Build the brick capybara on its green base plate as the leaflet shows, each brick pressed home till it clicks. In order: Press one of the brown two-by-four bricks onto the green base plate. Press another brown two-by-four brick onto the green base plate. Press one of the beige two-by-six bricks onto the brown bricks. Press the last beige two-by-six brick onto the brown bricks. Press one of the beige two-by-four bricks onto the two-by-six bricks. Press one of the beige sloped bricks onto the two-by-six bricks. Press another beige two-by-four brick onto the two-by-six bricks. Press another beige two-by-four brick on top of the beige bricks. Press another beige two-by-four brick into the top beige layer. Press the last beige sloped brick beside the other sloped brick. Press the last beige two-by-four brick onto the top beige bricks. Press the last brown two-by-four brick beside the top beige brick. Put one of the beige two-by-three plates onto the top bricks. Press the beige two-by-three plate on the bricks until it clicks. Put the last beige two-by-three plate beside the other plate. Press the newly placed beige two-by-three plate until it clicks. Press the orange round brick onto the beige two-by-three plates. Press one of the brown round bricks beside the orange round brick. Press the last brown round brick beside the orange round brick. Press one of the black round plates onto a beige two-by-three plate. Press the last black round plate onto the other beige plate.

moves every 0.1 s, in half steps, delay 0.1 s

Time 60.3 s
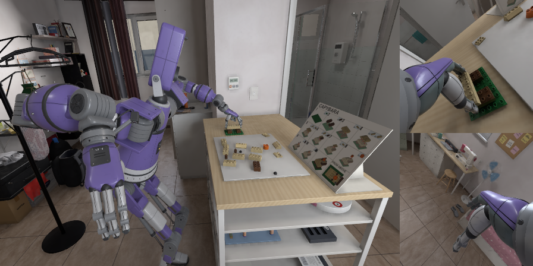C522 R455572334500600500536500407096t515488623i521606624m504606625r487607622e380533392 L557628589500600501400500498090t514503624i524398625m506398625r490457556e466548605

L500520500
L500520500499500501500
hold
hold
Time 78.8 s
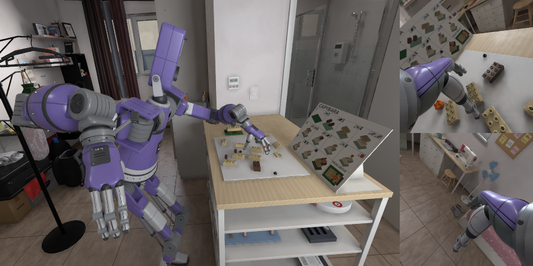C522 R455572334500600500536500407096t515488623i521606624m504606625r487607622e380533392 L569623483500600500412500548096t515512623i523394624m507394625r490460566e520598561

Lt500495501i500503501m500503500
Lt500490501i500508501m500509500
Lt500492501i500511501m500512500
Li500505500m500505500
Li500504500m500505500
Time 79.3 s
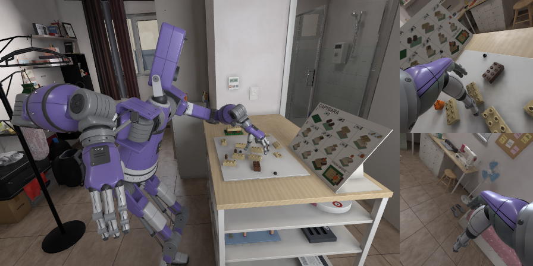C522 R455572334500600500536500407096t515488623i521606624m504606625r487607622e380533392 L569623483500600500412500548088t515505624i523402626m507402625r490460566e520598561

hold
hold
Lt500500499
Lt500498500i500501500m500502500
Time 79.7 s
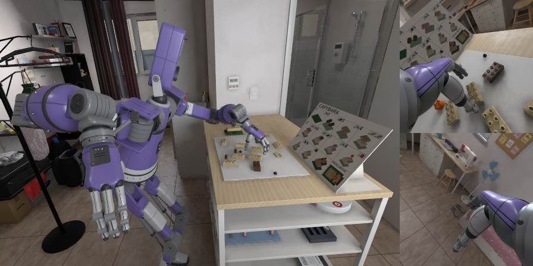C522 R455572334500600500536500407096t515488623i521606624m504606625r487607622e380533392 L569623483500600500412500548081t515503625i523406626m507406625r490460566e520598561

Lt500487502i500507501m500506500r500500498
Lt500497500i500501500m500501500r500501500
Lm500498500r500500501
Li500496499
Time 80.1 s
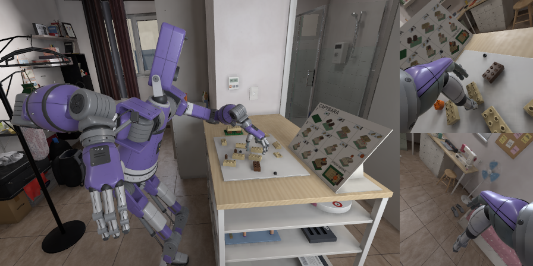C522 R455572334500600500536500407096t515488623i521606624m504606625r487607622e380533392 L569623483500600500412500548071t515496625i523409626m507410625r490460565e520598561

hold
hold
L500514500
L499528501
L500534503
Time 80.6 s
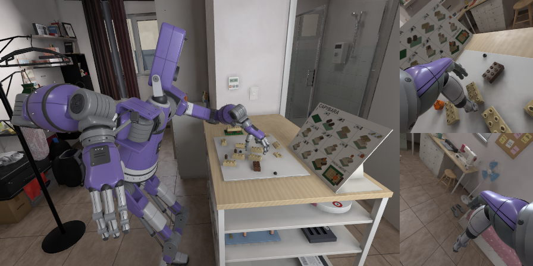C522 R455572334500600500536500407096t515488623i521606624m504606625r487607622e380533392 L569624483500600500412500548077t515499624i523406625m507407625r490460566e519598561

L500530503
L501524501
L500516500
L500510500
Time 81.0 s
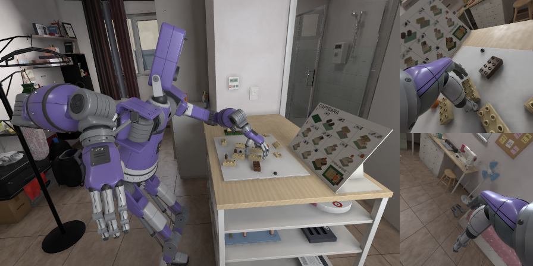C522 R455572334500600500536500407096t515488623i521606624m504606625r487607622e380533392 L569630483500600500412500548077t515499624i523406625m507407625r490460566e518601562

hold
hold
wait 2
Lt500495500i500506500m500505500
hold
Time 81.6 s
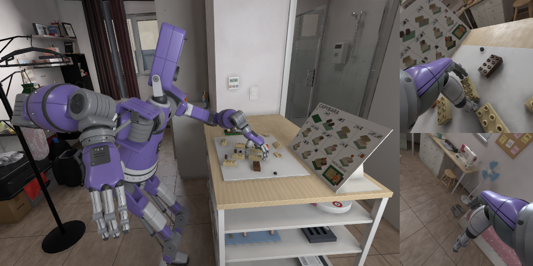C522 R455572334500600500536500407096t515488623i521606624m504606625r487607622e380533392 L569632483500600500412500548077t515499624i523407625m507407625r490460566e517602562

Lt500495500i500506500m500505500
Lt500495500i500506500m500505500
Li500506500m500505500
Lt500496500i500505500m500505500
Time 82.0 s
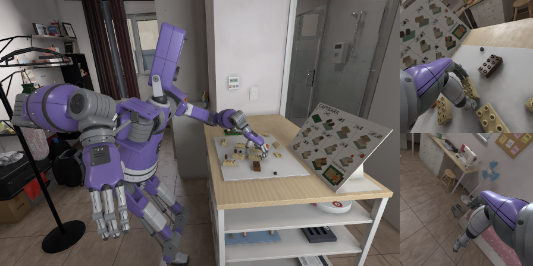C522 R455572334500600500536500407096t515488623i521606624m504606625r487607622e380533392 L569631483500600500412500548063t515493624i523415625m507414625r490460566e517602562

Lt500501500i501500500m500505500
Lt500493500i500503500m500503500r500500499
Lt501476497i499511499m500510498r500500497
Lt502460492i498519498m499516496
L500494500t503456489i498522497m499520495r500500497
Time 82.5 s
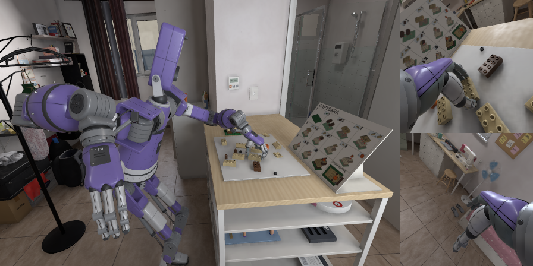C522 R455572334500600500536500407096t515488623i521606624m504606625r487607622e380533392 L569631483500600500412500548058t515491624i523417625m507417625r490459564e517602562

L500480500t503456488i499524496m499523494r500500497
L500466500e513480502
L500458500r500500497
L500456500
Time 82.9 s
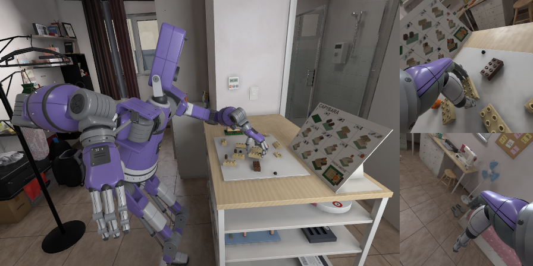C522 R455572334500600500537500407096t515488623i521606624m504606625r487607622e380533393 L569626483500600500412500548057t515490624i524418625m506417625r490459561e518599562

L499458499r500499497
L500470500
L500488500
Lr500499498
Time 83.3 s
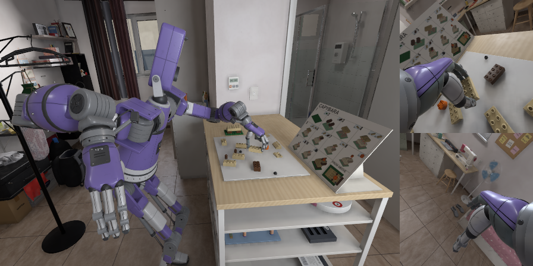C522 R455572334500600500536500407096t515488623i521606624m504606625r487607622e380533393 L569619483500600500412500548057t515490625i524418625m506417625r490459558e521596562

L500500500
hold
B499502500
B498509500
B497517501
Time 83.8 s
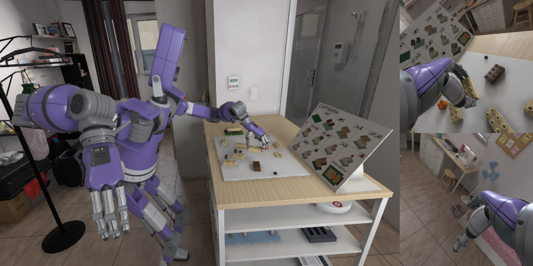C522 R455573334500600500536500407096t515488623i521606624m504606625r487607622e380533393 L569619484500600500412500548057t515490625i524418625m506417625r490458556e521596562

B496524501
B495528501
B495529501
B496527501
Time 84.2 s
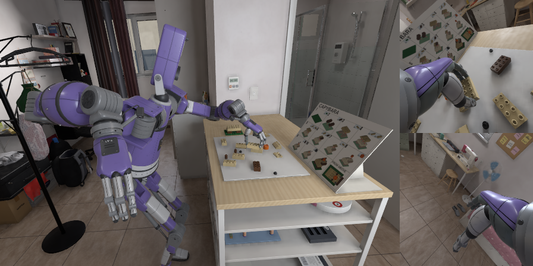C522 R456572345500600500537500407096t515488623i521606624m504606625r487607622e380533402 L569619495500600500412500548057t515490625i524418625m506417625r490458556e521596571

B497520501
B498511500
hold
hold
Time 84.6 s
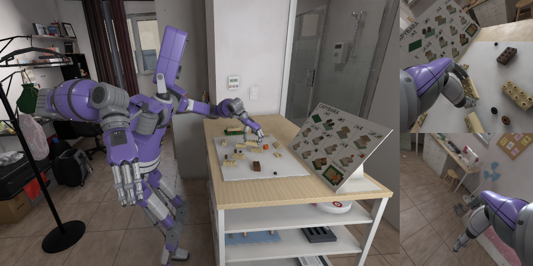C522 R456572354500600499537499407096t515488623i521606624m504606625r487607622e380533411 L569619503500600500412500548057t515490625i524418625m506417625r490458556e521596581

hold
Lt504456488i498524496r500499499
hold
hold
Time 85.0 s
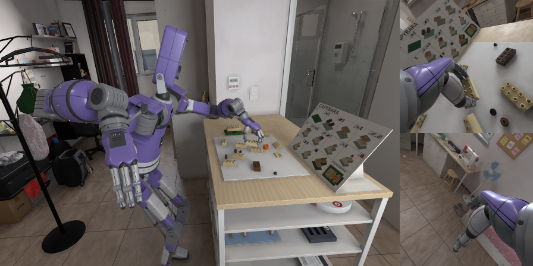C522 R456572353500600500537500407096t515488623i521606624m504606625r487607622e380533411 L569619503500600500412500548057t515490625i524418625m506418625r490457556e521596580

hold
L498498518500508500500
L494496544500516500500
L489492570500524500500
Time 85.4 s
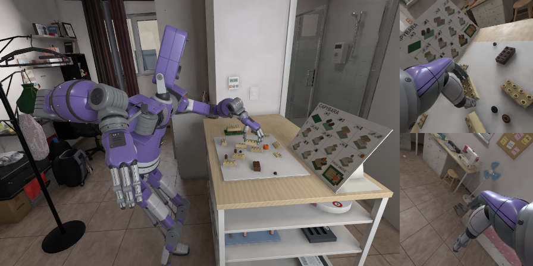C522 R456572352500600500537500407096t515488623i521606624m504606625r487607622e380533411 L569619505500600500414500551057t515490625i524418625m506418625r490457555e520596582

L485490590499532501500
L484486610499540501500
L483486617500544500500
L482486622500546500500
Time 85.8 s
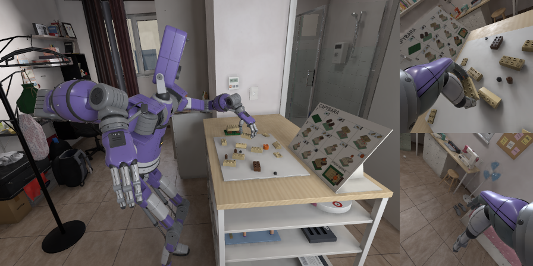C522 R456572353500600500537500407096t515488623i521606624m504606625r487607622e380533411 L566616526500600500430500571057t515490625i524418625m506418625r490457555e510590599

L482486625500546503500
L482486628500548503500
L482486625500548500500
L482486628500548500500
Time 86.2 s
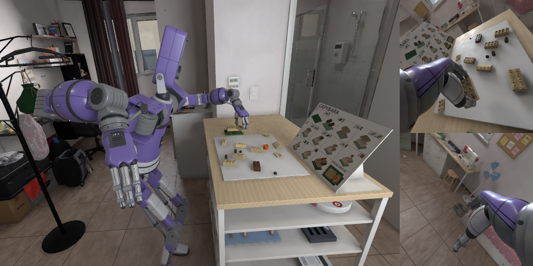C522 R456572353500600500537500407096t515488623i521606624m504606625r487607622e380533411 L562613552500600500459500591057t515490625i524418625m506418625r490457555e496580614

L482490622501544501500
L483496614501542501500
L485506596500536503500
L490524566500526503500
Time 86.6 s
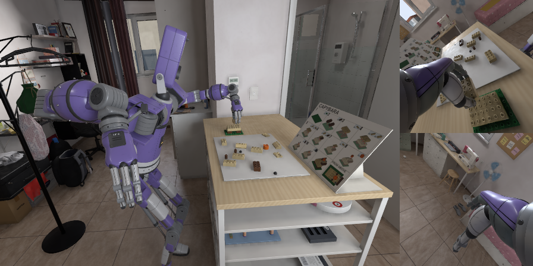C522 R456572353500600500537500407096t515488623i521606624m504606625r487607622e380533411 L559612577501600499489501599057t515490625i524418625m506418625r490457555e489575618

L494542541501516501500
L497542517
L497530506
L499514501
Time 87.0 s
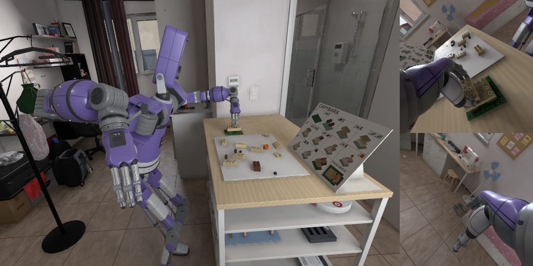C522 R456572353500600500537500407096t515488623i521606624m504606625r487607622e380533411 L558619585501600499499501600057t515490625i524418625m506418625r490457555e489576618

L500504500501500501500
Lt505456488
hold
hold
